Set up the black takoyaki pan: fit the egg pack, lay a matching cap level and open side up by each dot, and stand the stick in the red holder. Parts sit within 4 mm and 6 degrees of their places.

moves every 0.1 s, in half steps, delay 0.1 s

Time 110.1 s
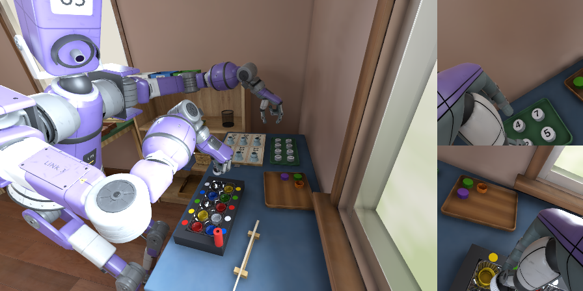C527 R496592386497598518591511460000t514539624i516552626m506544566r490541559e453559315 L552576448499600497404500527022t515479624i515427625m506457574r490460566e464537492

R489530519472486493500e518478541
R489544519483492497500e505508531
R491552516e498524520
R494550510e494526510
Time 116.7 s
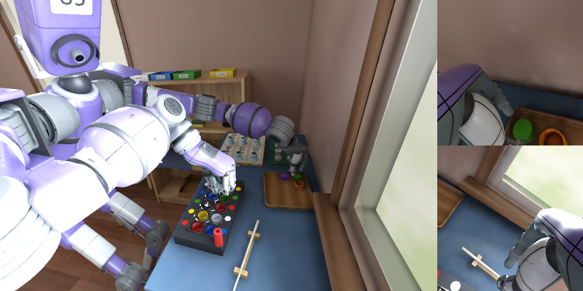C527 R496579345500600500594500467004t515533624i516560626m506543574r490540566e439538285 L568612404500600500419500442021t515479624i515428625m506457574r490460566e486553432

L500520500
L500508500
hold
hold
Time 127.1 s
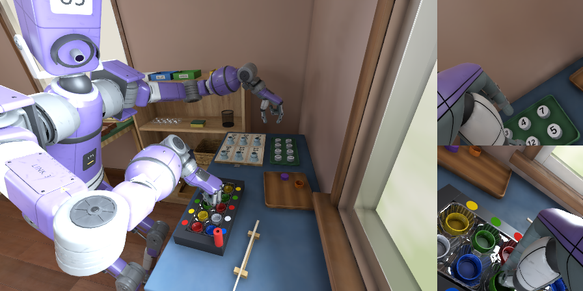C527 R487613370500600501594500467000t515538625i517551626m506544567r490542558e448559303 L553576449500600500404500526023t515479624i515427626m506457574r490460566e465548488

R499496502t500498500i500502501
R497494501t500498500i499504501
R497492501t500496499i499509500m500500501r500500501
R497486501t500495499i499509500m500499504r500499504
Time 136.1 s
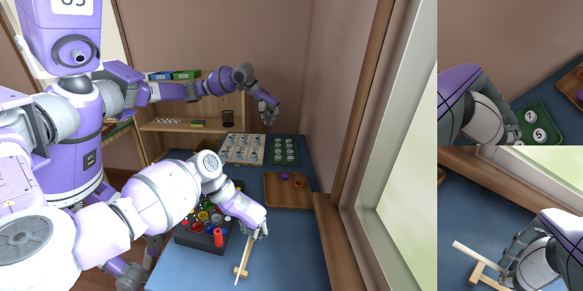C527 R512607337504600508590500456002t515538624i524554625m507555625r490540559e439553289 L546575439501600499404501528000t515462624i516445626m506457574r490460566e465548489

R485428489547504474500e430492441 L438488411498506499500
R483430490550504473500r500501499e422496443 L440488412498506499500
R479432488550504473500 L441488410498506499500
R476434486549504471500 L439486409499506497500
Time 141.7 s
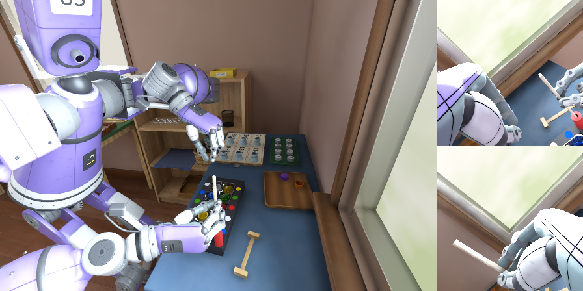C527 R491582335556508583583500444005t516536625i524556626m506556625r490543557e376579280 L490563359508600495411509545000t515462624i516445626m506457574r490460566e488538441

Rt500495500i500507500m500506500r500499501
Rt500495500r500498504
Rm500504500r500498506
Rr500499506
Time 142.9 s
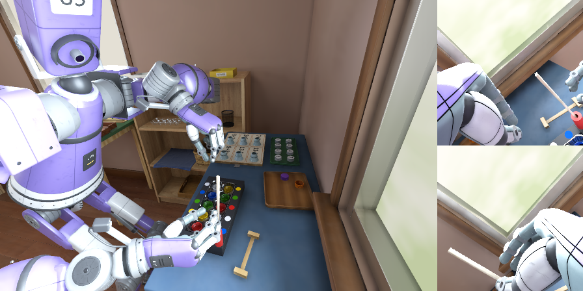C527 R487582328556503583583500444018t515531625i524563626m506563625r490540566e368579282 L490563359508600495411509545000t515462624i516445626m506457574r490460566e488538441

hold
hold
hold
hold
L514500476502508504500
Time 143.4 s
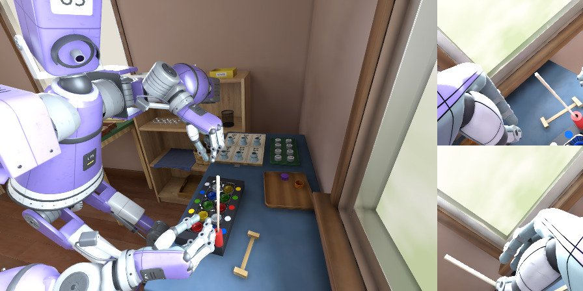C527 R484583324556500583583500444018t515531625i524563626m506563625r490540566e365580283 L490563359508600495411509545000t515462624i516445626m506457574r490460566e488538441

L530500452504516505500
L543498430507522508500
L544498424506524510500
L531496435502518508500
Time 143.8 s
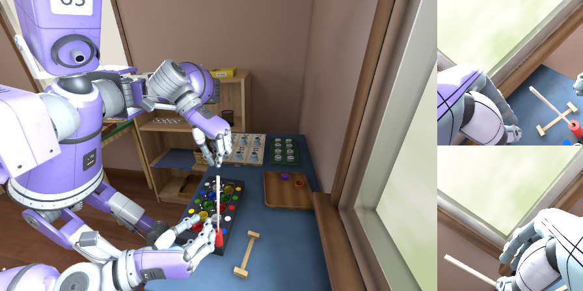C527 R484583324556500583583500444018t515531625i524563626m506563625r490540566e365580283 L494563351504600498415504553000t515462624i516445626m506457574r490460566e488538435

L509498457501510503500
L494498474
L487500483
L486500485
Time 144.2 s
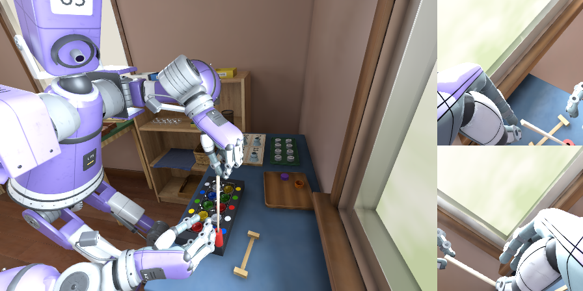C527 R484583324556500583583500444018t515531625i524563626m506563625r490540566e365580283 L498562340500600500421500561000t515462624i516445626m506457574r490460566e488537427

L486500485
L489500487
L488500489
L490500490
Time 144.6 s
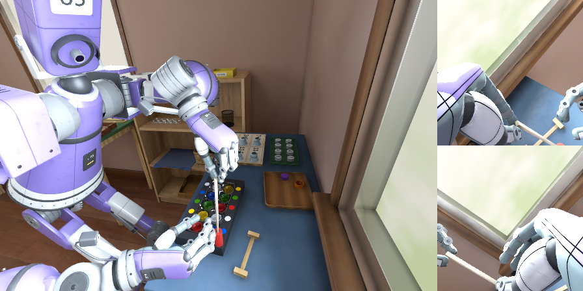C527 R484583324556500583583500444018t515531625i524563626m506563625r490540566e365580283 L495562337500600500421500561000t515462624i516445626m506457574r490460566e488536424

L492500491
L495500493
L494500494
L494500494
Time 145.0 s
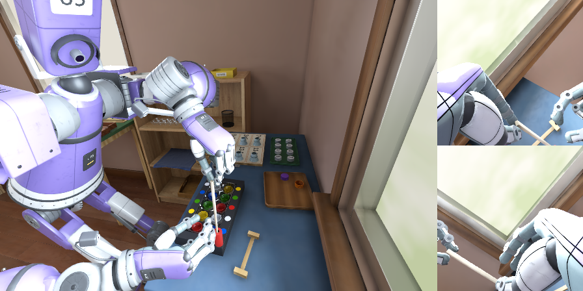C527 R484583324556500583583500444018t515531625i524563626m506563625r490540566e365580283 L493562335500600500420500561000t515462624i516445626m506457574r490460566e487536422

L496500495
hold
hold
hold
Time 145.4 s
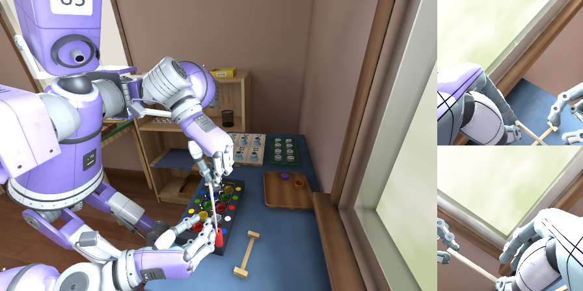C527 R484583324556500583583500444018t515531625i524563626m506563625r490540566e365580283 L492562334500600500420500561000t515462624i516445626m506457574r490460566e487536421

L498500499t500504500i499496500
hold
hold
hold
L505498507
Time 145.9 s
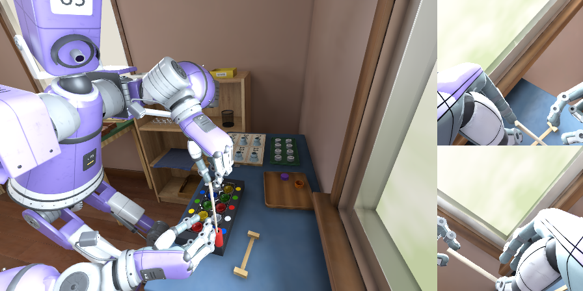C527 R484583324556500583583500444018t515531625i524563626m506563625r490540566e365580283 L492562334500600500420500561002t515466624i516441626m506456574r490460566e487536421

L513496521e504494525
L509496544498494499500
L496500567496486495500
L482504580495482493500
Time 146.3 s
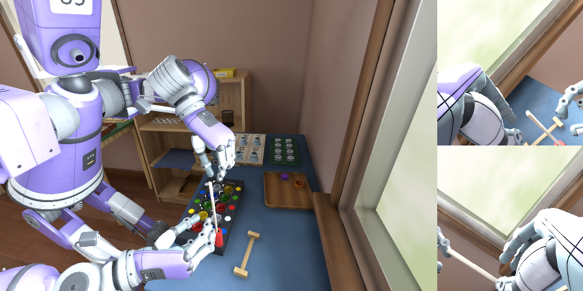C527 R484583324556500583583500444018t515531625i524563626m506563625r490540566e365580283 L493562341501600499419501558002t515466624i516441626m506456574r490460566e488536425

L477506584496480491500
L480506574497482494500
L485506554498486496500
L493504528499492497500e500496521
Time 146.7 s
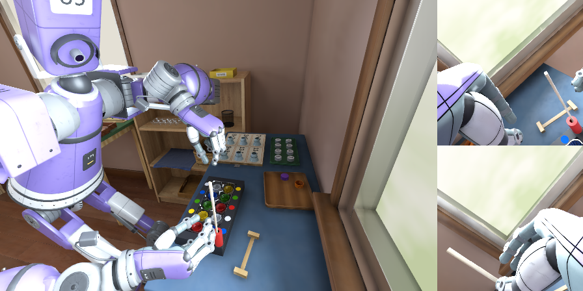C527 R484583324556500583583500444018t515531625i524563626m506563625r490540566e365580283 L490563356507600495412508547002t515466624i516441626m506456574r490460566e488539438

L497500510
hold
hold
hold
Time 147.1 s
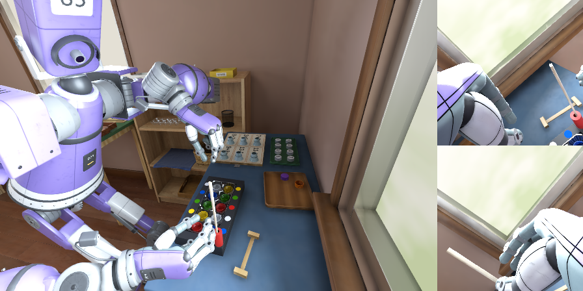C527 R484583324556500583583500444018t515531625i524563626m506563625r490540566e365580283 L489563359508600495411509545002t515466624i516441626m506456574r490460566e488538441

R485496487t500495500i499505500m500505500 L490500510t500505500i499494500
R465492473t500490500i499510500m500511500 L477500524t500511500i499489500e498486520
R442488457t500488500i500512500m500512500 L462500538t500511500i499489500e497466533
R426484444 L452500546e496456539
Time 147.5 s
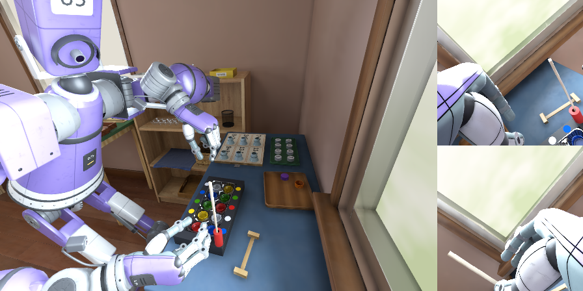C527 R480582321556500583583500444031t515524625i523570626m506570625r490540566e362578283 L486563362508600496411509545013t515473624i515434626m507456574r490460566e488537443

R422484439 L461502540i500497500e495468532
R426484444 L476500525
R444488456 L489500512
R463492472
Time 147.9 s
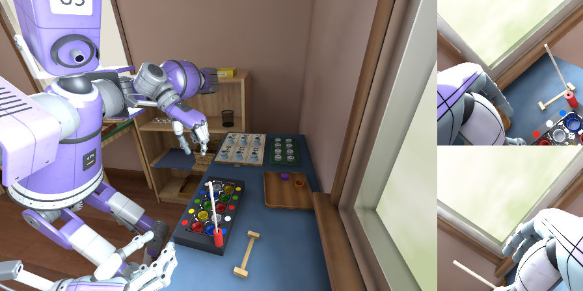C527 R464579309556501583583500444043t515518625i524576626m506576625r490540566e346567284 L479563369508600495411509545020t515478624i515429626m507456574r490460566e487531449

R483496486
hold
hold
hold
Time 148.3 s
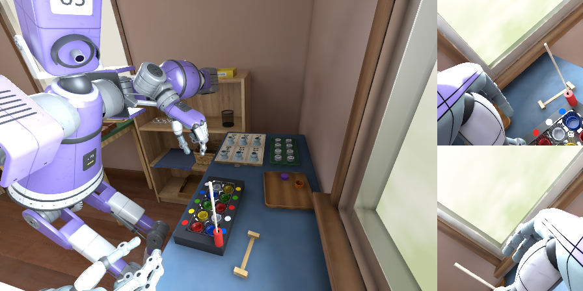C527 R461578306556500583583500444043t515518625i524576626m506576625r490540566e342564285 L479563369508600496411509545020t515478624i515429626m507456574r490460566e487531449

hold
hold
hold
hold
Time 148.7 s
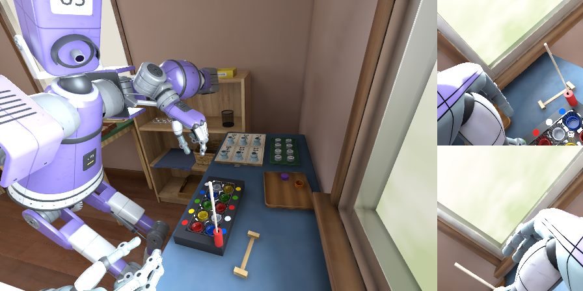C527 R461578306556500583583500444043t515518625i524576626m506576625r490540566e342565285 L479563369508600496411509545020t515478624i515429626m507456574r490460566e487531449

hold
hold
hold
hold
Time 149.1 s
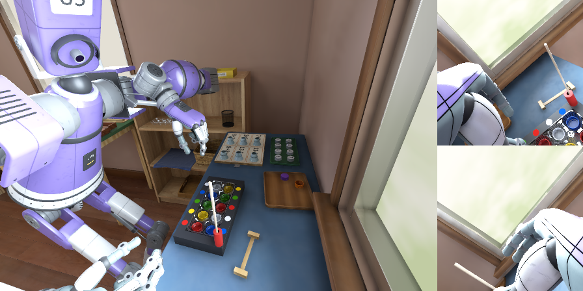C527 R461578306556500583583500444043t515518625i524576626m506576625r490540566e342565285 L479563369508600496411509545020t515478624i515429626m507456574r490460566e487531449

done
